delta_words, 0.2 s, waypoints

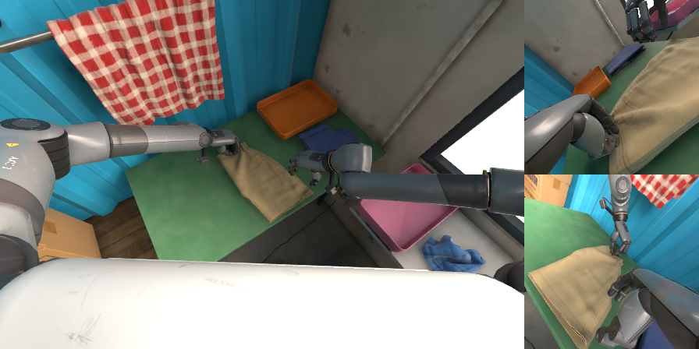R 137 659 342, -1 100 -1, -77 0 63, 56, tips 17 11 123, 27 83 125, 6 83 125, -16 83 121. L -118 714 476, 9 99 7, -85 11 -52, 0, tips 17 -40 122, 24 -55 124, 6 -56 124, -14 -58 121. Base. Head 2 62. Camera 740, 0 88 47, 100 0 0

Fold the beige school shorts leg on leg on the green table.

R right 0 close 1t500499500i500500500m500500500r500500500 L left 1 down 5 tipaway 0 open 4t500504502i500497501m500498501r500500500 B500500500 E499499
